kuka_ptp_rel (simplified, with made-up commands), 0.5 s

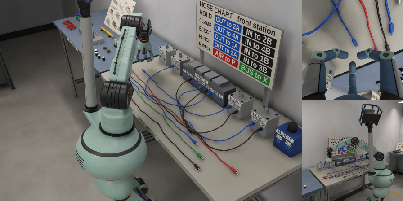R joints -52 49 64 -2 57 -67, 390 537 82, 1 13 -99, -49 87 11, 24, tips 0 -20 133, 17 10 132, -17 10 133. Torso joints 291. Base. Camera -401 -1117 1004, 37 74 -56, 88 -48 -7

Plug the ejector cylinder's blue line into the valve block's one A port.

PTP_REL {A1 0.38, A2 0.54, A3 2.85, A4 -0.14, A5 -3.38, A6 0.70}
GRIP(24.5)
